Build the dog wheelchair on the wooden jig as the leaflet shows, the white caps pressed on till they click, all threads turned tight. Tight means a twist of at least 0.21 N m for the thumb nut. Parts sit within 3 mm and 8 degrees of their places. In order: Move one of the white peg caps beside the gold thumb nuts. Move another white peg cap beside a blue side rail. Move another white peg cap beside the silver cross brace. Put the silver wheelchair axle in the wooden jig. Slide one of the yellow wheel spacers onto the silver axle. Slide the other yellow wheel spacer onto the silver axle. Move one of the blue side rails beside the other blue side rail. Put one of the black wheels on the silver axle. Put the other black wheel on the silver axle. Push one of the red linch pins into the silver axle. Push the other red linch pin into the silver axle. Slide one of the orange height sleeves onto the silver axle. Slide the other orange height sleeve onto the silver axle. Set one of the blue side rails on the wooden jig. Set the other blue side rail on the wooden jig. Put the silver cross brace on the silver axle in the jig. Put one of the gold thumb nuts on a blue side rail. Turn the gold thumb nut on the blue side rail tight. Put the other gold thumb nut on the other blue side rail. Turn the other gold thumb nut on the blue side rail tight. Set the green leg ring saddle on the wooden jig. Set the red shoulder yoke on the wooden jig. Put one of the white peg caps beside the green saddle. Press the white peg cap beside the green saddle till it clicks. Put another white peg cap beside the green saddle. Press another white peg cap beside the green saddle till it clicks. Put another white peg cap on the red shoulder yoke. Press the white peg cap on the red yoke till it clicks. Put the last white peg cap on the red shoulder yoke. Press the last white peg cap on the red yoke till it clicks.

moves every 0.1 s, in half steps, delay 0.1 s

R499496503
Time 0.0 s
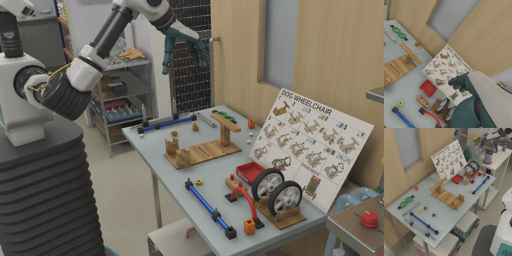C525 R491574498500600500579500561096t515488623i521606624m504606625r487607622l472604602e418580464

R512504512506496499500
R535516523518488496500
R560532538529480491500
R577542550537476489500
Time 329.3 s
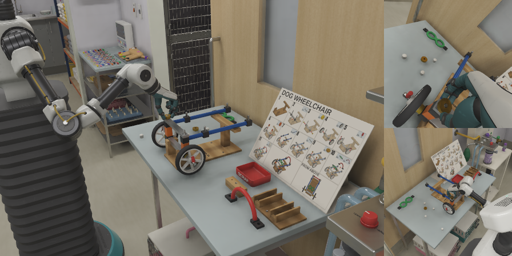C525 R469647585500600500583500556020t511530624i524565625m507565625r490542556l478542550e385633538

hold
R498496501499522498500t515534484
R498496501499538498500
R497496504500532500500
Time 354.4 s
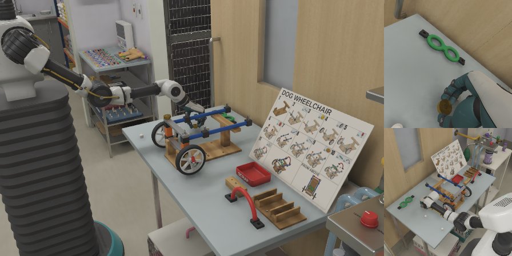C525 R496681636500600500592500539021t515527624i524563625m506562624r490540560l479539554e398626602

Rt503526491i498485495m500489496l500501498
Rt503528490m500489495
R497490499i497484495r499501499l500501499
R497470499
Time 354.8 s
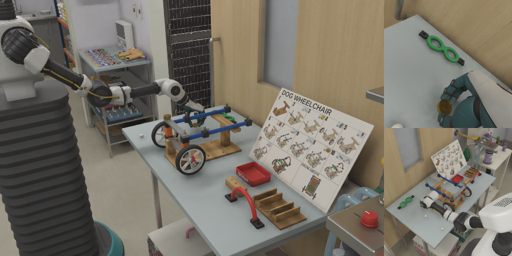C525 R496681636500600500592500539020t514527624i524563625m506562625r491541557l479540552e398626602

R497446495500498500500
R497418488500496500500m499488495r500501499l500501499
R494400478500492500500t504524492i498486495m499490496
R494392468500488500500t504526491i498485494m500489495r500501499
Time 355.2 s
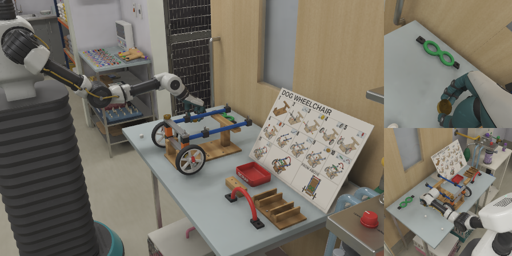C525 R496672635500600500591500541020t514527624i524563626m506562625r490542556l478541551e398627601

R493394457501484502500t504527491i498484494m500488495
R491400444501480502500i497484494
R491408434501476502500t504527490
R488420419501470502500
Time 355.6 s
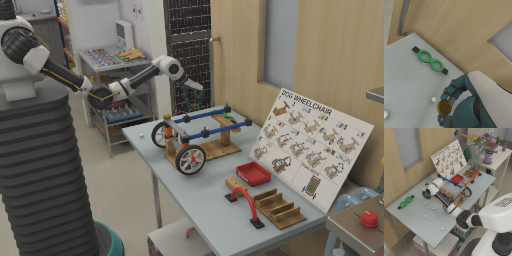C525 R495651627500600501587500550020t515527624i525563626m506561625r490543556l478542551e401626594

R488430408501466502500
R486448400501464502500
R487462398501462502500
R487476393501460502500
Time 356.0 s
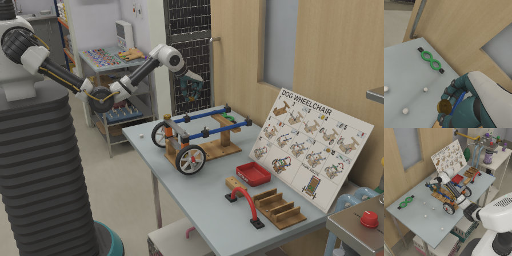C525 R493637606499600501572500570020t515527624i524563626m506561625r490543556l478542551e408623571

R487486393501462502500
R487496393503462501500
R484502392503462501500t502520494i498487496m500493497
R484506392501462502500t502519494i498488496
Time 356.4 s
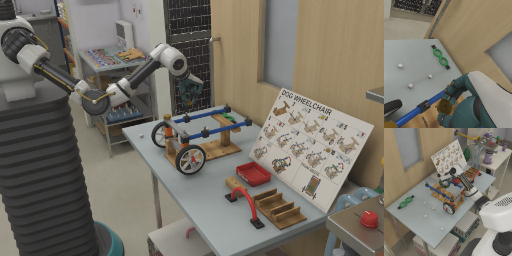C525 R491636585498600501550500587020t515527624i524563626m506561625r490543556l478542551e409616550

R485508394501462502500
R486510396503460501500
R487512398503462501500t502520494i498487496
R487508411500466500500t501519495
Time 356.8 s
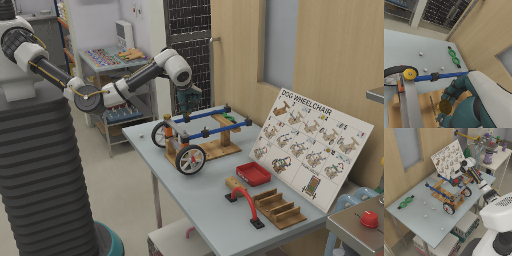C525 R489638566497600502528499596021t515527624i523563626m506562625r490543556l478542551e409610541

R489506430500474500500t502520494
R491506453500482500500t502521494
R492506473500490500500t502520494i499488496
R493504490
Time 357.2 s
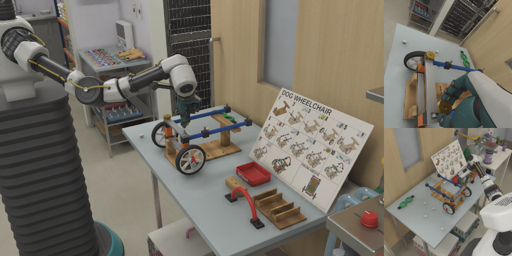C525 R487640550497600502509498600021t514527624i523563626m506562625r490543556l478542551e413602540

R495498498497498499500
hold
hold
hold
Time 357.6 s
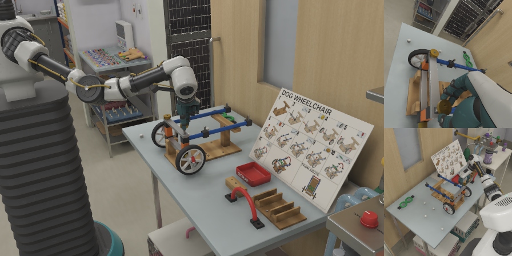C525 R487641549497600501507499600020t514527624i525562626m506562625r490543556l478542551e413602540

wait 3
R492496502
hold
hold
R496494502
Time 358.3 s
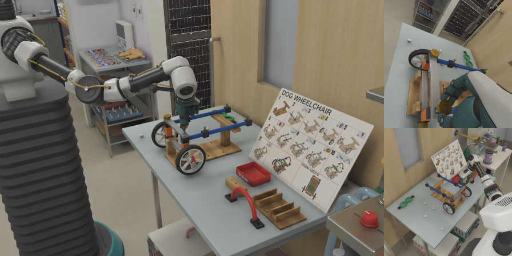C525 R487641549497600501507499600020t514527624i525562626m506562625r490543556l478542551e413602540

hold
Rt504520495
R495496504
R495498504
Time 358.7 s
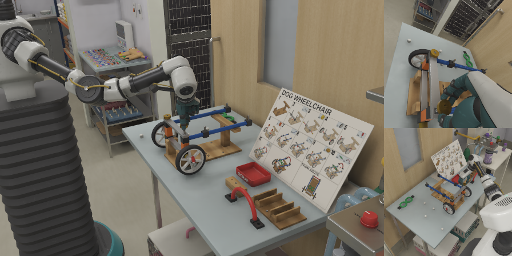C525 R487641549497600501507499600021t515527624i525563626m506562625r490543556l478542551e413602540

R496504502
R496508502
R496508502
R495510503
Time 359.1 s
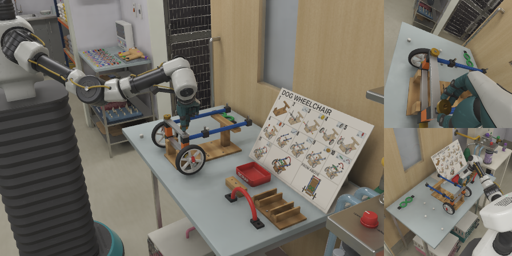C525 R487643549497600501507499600021t515527625i525563626m506561625r490543556l478542551e413602540

R494512501t502520494m500494498
R494512501
hold
hold
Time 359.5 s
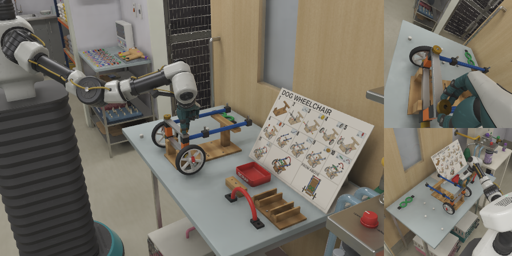C525 R487646549497600501507499600021t515527624i525563626m506562625r490543556l478542551e413603541

Rt503523493i497486495m500492497
Rt503521493i497487495m500493497
R496498502500502500500
R496498502500512500500t503520494
R496496502499528498500m500494498
R497496499499552498500t504523493i498486495m500493497
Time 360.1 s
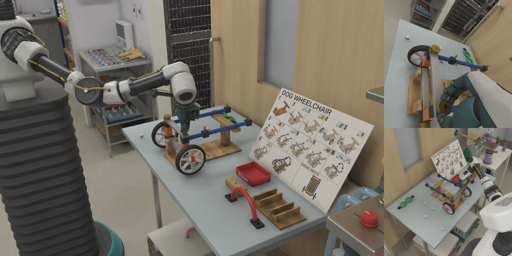C525 R487646549497600501516499599021t515526624i524562625m506561625r490543556l478542551e410605537

R496498497502572499500t504527491i497485495m500491497
R496498497502582499500t504528490i497484494m499490496
R496496500502584499500
R496498500500584500500i497483493
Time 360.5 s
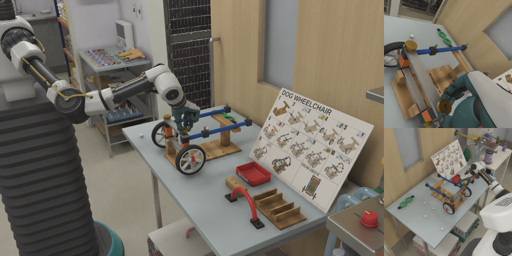C525 R487646549498600502558499582020t515527624i524563626m506562625r490543556l478542551e399609525

R496498502500584500500m500489495
R496496502502584499500
R496498502502584499500
R496498502500590500500
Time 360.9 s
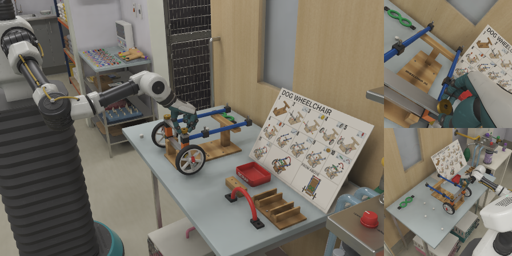C525 R487646548500600504593499537020t514528624i524563625m506562625r490543556l478542551e389609515

R496498502498602501500
R496498502500614500500
R496498500500622500500
R496498500498626501500
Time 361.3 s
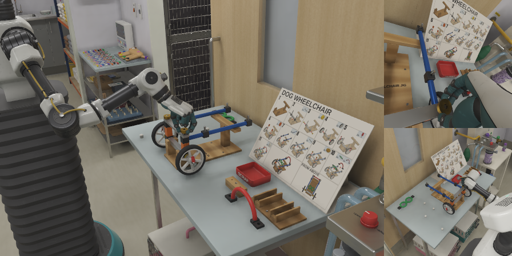C525 R487646548503600504594499466020t514528624i524563625m506562625r490543556l478542551e388623527

R496498502498626501500
R495498503498620501500
R495496503499612503500
R495496504499584503500
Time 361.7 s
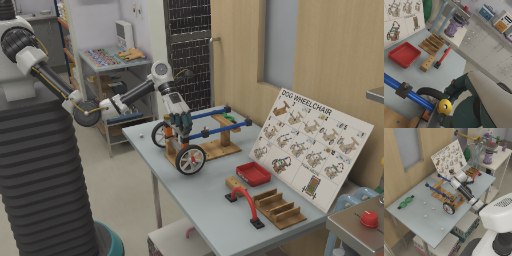C525 R486646548505600501538499408020t515527624i524563625m506561625r490543556l478542551e399630557

R497496504498544501500
R496496502498512501500t505525492i498484495m499491497
Rt506527490i497483494m499490496
Rt505524492i497485495m499491497
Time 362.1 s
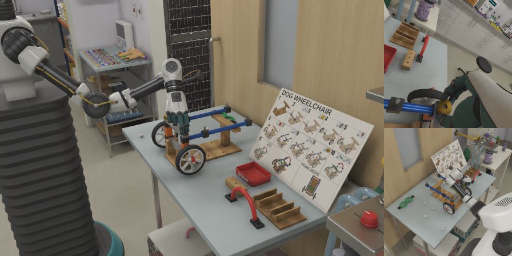C525 R486646548504600499511499401020t515527624i524563625m506562625r490543556l478542551e406625567

Rt504519494i497487495m500494497
hold
hold
R498498501m500494498
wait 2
R501496502500490504500t502516496i499489497m500495498
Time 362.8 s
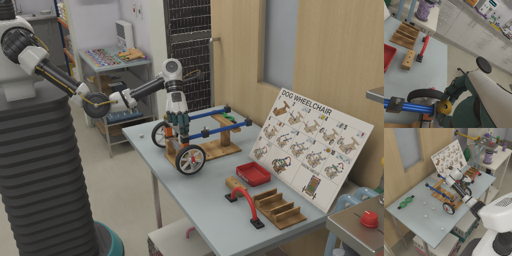C525 R486646548504600499511499401021t516527624i523563625m506562625r490543556l478542551e406625567

R502492504501476506500t501505499i500496499m500498499
R502492504501450506500t500499500i500501500m500501500
R499494503501426502500t500497500i499503500m500503500
R498494501500406500500t500495500i499505500m500505500
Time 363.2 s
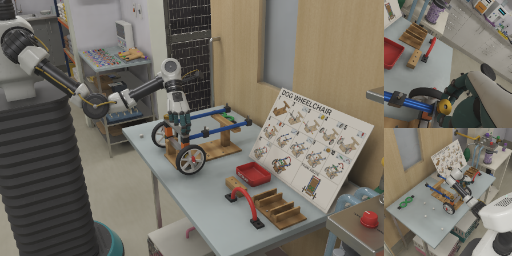C525 R487646548500600500534500406024t515525624i524565626m506563625r490543556l478542551e402628561

R496494502500396500500t500494500i500508500m500509500r500498504l500498504
R496494502500392500500t500497500m500509500r500499504l500499503
R496496502500392500500i501503500m500505500r500498507l501498506
R496496502502390499500t500501500
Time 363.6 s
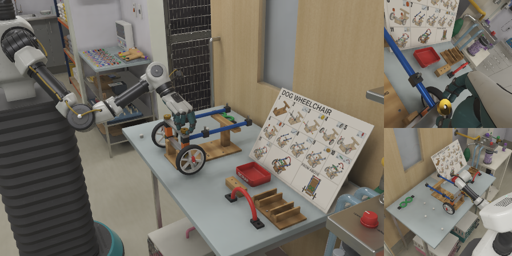C525 R487646549500600499583500444036t515520624i523572626m506571625r490541559l478541553e394630545

R496496502502390499500r500500504l500500503
R498494501502398499500r500500502l500500502
R498494501502406499500r500500502l500500502
R500494500502412499500r500500502
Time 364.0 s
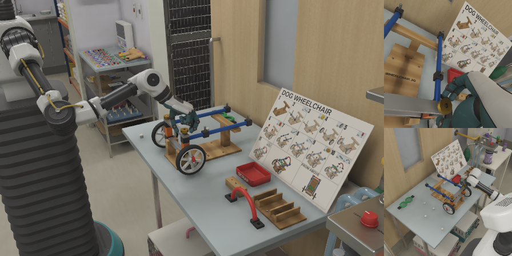C525 R486646549500600499599500516036t515521624i524572626m506573625r490541564l478540557e388616520

R500496500502414499500r500500502
R502496499501416502500
R500496500500414500500l501499501
R499496503500410500500i500498500
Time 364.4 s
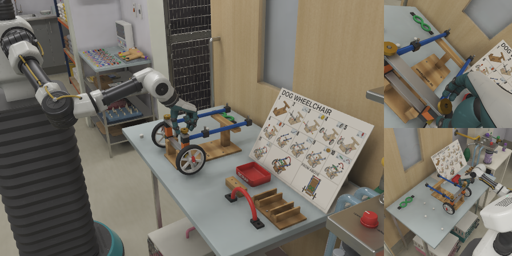C525 R487646548500600499567501574036t515521624i524572626m506573625r490541566l478540559e395609521

R498496501500412500500t499504500i500494500m501496500
R499496503500414500500
R497496504500436500500t500504500i500495500m500495500
R494496505500476500500t500504500i500499499m500495500
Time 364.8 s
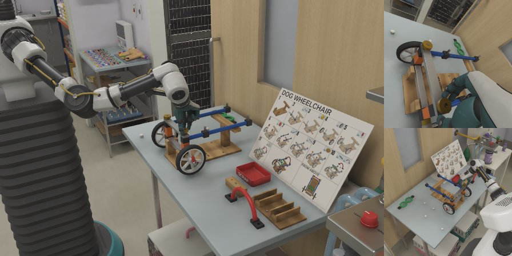C525 R487646548500600500520500598031t515524624i524569626m507570625r490541566l479539560e407607534

R493496499497522499500t500504500
R494496496497560499500t500503499i499497499m500500499l500500499
R495496498500580500500t501507498i499494499m500499499r500500497l500500498
R496496500502586499500t501510497i499491499m500496498l501500497
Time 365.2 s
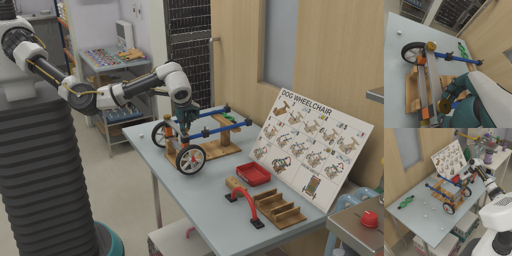C525 R487646548500600499526501596025t515527624i524568625m507567625r490541566l479539560e405608531

R496496502500588500500r500500497
R497496504500588500500t502509498i499491498m500495499r500500497l501501497
R499496503501586497500r500500497
R499496503501586497500r500500497l500500498
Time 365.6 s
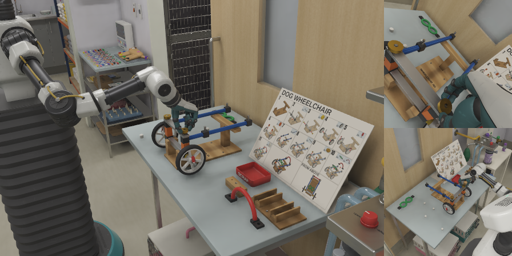C525 R487646548499600499576501565022t513529623i524565626m507566624r490540563l479539557e392609518

R499498503499592498500t503510498r500500497l500500498
R499498503500600500500l500500498
R499498503500604500500r500501497l500501498
R499498503500608500500
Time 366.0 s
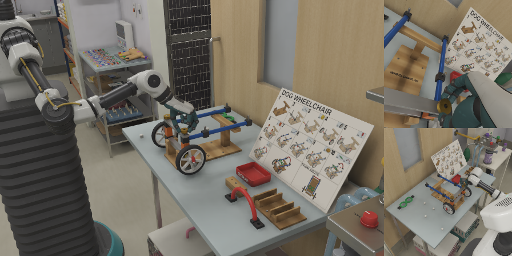C525 R487646548500600500600500498022t514528624i525565626m507565625r490540559l479540553e389622527

R498498501500610500500
R498498501498610501500t503509498i498493498m499498499r499501498l500501499
R498498501498610501500
R499498503498608501500t503508498i498494498l500501499
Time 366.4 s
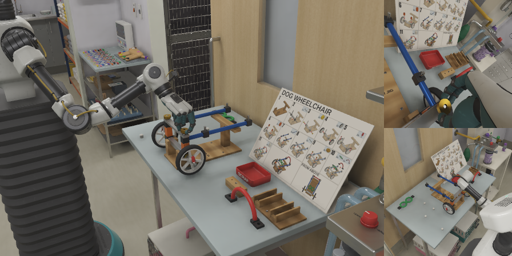C525 R487646548501600501577500437022t515528624i524565625m506565624r490541557l479540552e395630547

R499498503498602501500t502508498m500499500r500501499l500501499
R498496501499582503500t502507499i499496499
R498496501499540503500t501502500i500499500m501500500l500500501
R498496501500494500500t501499500i500501500m500501500r500499500l500499501
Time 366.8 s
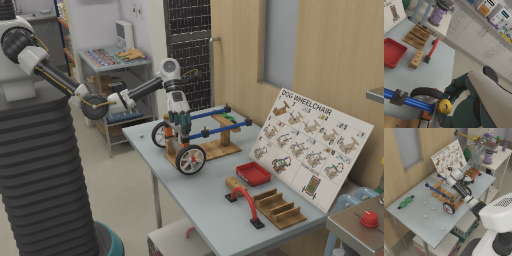C525 R487646549501600500520500402022t514527624i523565625m506565625r490542556l478542551e406625566

R496498502500450500500t501497500i500504500m500503500
R496498500500424500500t501495500i500505500m499505500
R497496499500406500500t500496500m500504500
R498496501500396500500t500498500i500504500m500503500r500499502l501500502
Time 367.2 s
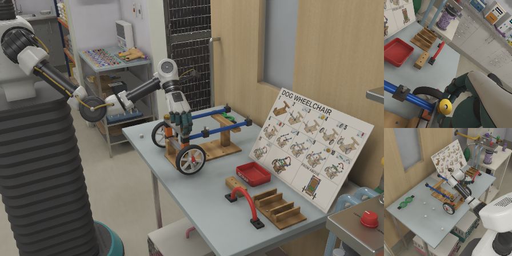C525 R487646548500600500542500409029t515524624i524568625m506568625r490542556l478541552e402628561

R497496504500390500500t500499500m501502500r500499504l501498503
R497496504500390500500r500499507l501498506
R496494502500390500500
R496494502502390499500r500500504
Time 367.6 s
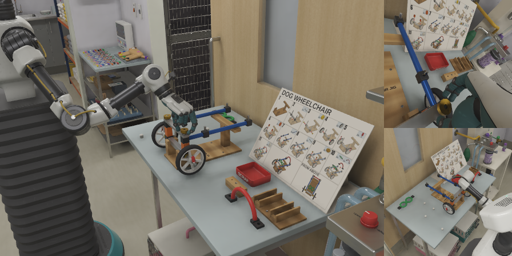C525 R487646548500600499596500471035t515522624i524572625m506571625r490540561l478539556e390624530

R497494504502398499500r500500502l501500502
R499496503503406501500m500501501r500500502
R501496502503410501500r500500502l500500501
R502494499502412499500
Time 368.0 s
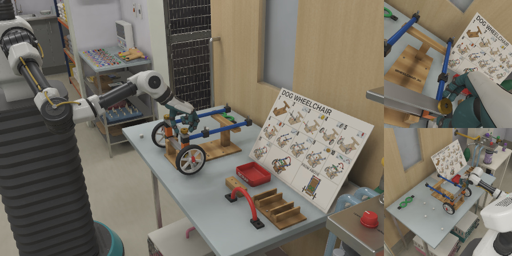C525 R486646549500600499595501532035t515522624i524572625m507571625r490540564l479539559e388613518

R502494499502416499500
R500496500500414500500
R499496503500410500500t500502500i500497500m500497500
R499496503500412500500t500504500i500495500m500494500
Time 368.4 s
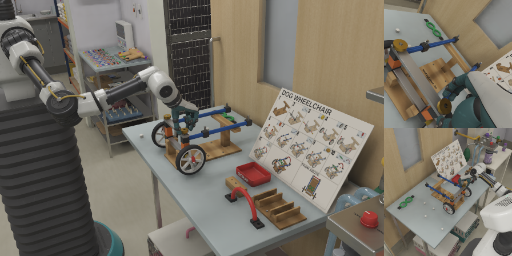C525 R487646548500600499560501580036t515522624i524572625m507572626r490540566l478539559e396609521

R497496504500418500500t500504500i500495500
R495496504500438500500t500504500i500495500m500495500
R495496503500478500500t500504500
R496496500498522501500t500502500i500499500m500498499
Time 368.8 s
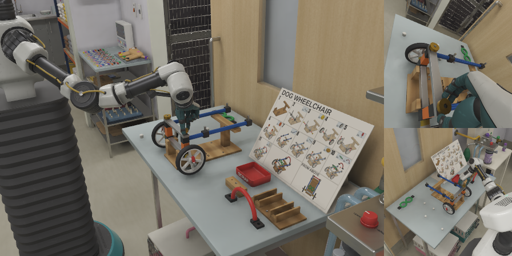C525 R487646549500600500507500600026t515525624i524566625m507566626r490540566l478539559e410605538

R494496496497558499500t501507498i500498499m500497498r500500499l501501499
R495496498499580498500t501511497i499495498m500495497r500500497l501500497
R496496500501588497500i499494498m499494498l501501497
R496496502502588499500t501509498i499493498m499492497r500500497
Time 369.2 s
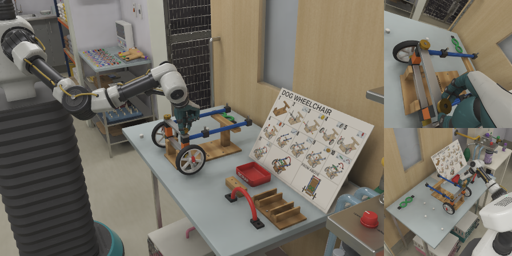C525 R487646548500600499540501592023t515528624i524566625m507566625r490540565l479539558e401609527

R497496504502588499500t501509498r500500497l501500498
R497496504502586499500m500492498l500500498
R499496503499588498500r500500497l500500498
R499496503499592498500t502510498r500500497l500500498
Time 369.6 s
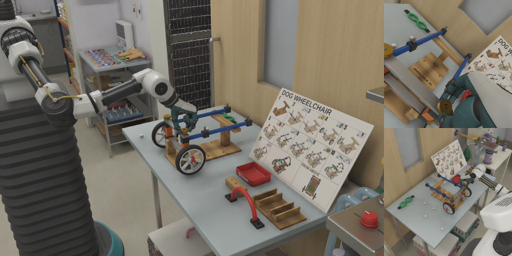C525 R487646548500600500588500547022t514528624i524565625m506565625r490540561l479540555e389611516

R499496503500598500500
R499496503502604499500r500501498l500501498
R499496503500610500500
R498496501500612500500
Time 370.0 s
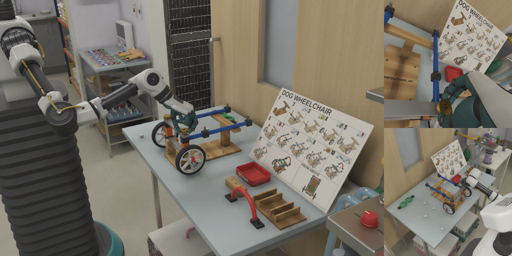C525 R487646548500600500599500489022t515527624i524565625m506565625r490540558l479540553e389622526

R497496504498612501500t501510498i499496499m500495498r499501499l500501499
R497496504498610501500
R497496504498608501500t501509498r500501499l500501499
R499496503498600501500r500501499
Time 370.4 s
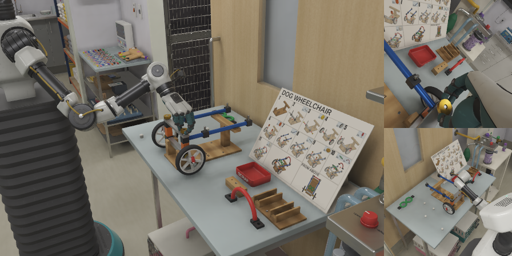C525 R487646548501600501556500417023t514527624i524565625m506565625r490541557l478541552e400629558

R499496503498586501500t502508498i499497499m500495498
R497496504498552501500r500501499
Rt503507498
Rt503508498
